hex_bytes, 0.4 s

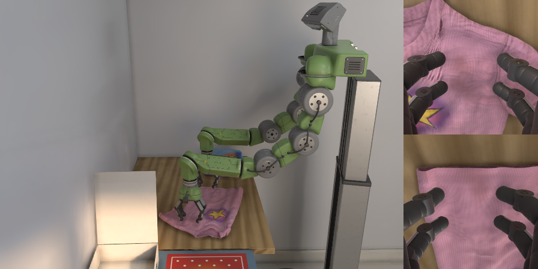R 20 862 1707, 0 100 0, 97 0 -22, 54, tips 18 -35 147, 18 35 147, -18 35 147, -18 -35 147. L -54 861 1396, 0 100 0, -97 0 24, 54, tips 19 35 147, 18 -35 147, -18 -35 146, -18 35 147. Base. Camera 910, 0 33 94, 100 1 0

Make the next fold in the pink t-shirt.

7FE80B8598008008009368008008008008008008008008008008008008287EA861800800800934800800800800800800800800800800800800800800800
